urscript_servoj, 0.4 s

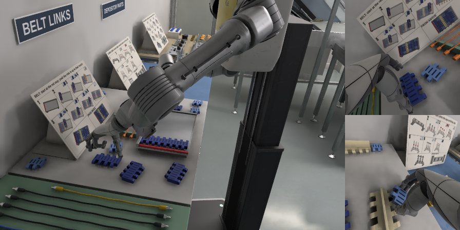R joints -23 24 -5 115 -2 -69 79, 373 -449 27, 13 26 -96, 47 -87 -17, 49, tips 13 19 134, 26 84 135, 7 84 135, -11 44 71. L joints 59 44 -111 104 -1 -49 107, 551 110 56, 3 -1 -100, -94 33 -3, 104, tips 9 11 133, 25 -111 135, 7 -113 135, -11 -43 71. Torso joints 941. Base. Camera 429 1035 729, -12 -87 -48, -99 10 6
servoj([-0.4009, 0.4103, -0.0828, 2.0045, -0.0332, -1.2040, 1.3765]) # right
rq_move(136) # right
set_thumb([0.013, 0.019, 0.134]) # right
set_index([0.026, 0.084, 0.135]) # right
set_middle([0.007, 0.084, 0.135]) # right
set_ring([-0.011, 0.044, 0.071]) # right
servoj([1.0242, 0.7762, -1.9311, 1.8182, -0.0196, -0.8505, 1.8698]) # left
rq_move(0) # left
set_thumb([0.009, 0.011, 0.133]) # left
set_index([0.025, -0.111, 0.135]) # left
set_middle([0.007, -0.113, 0.135]) # left
set_ring([-0.011, -0.043, 0.071]) # left
set_torso([0.941])
set_base([0.000, 0.000, 0.0000])

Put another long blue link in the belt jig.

rq_move(177) # right
set_thumb([0.014, 0.028, 0.133]) # right
set_index([0.026, 0.079, 0.135]) # right
set_middle([0.007, 0.079, 0.135]) # right
set_ring([-0.011, 0.044, 0.068]) # right
set_index([0.025, -0.113, 0.135]) # left
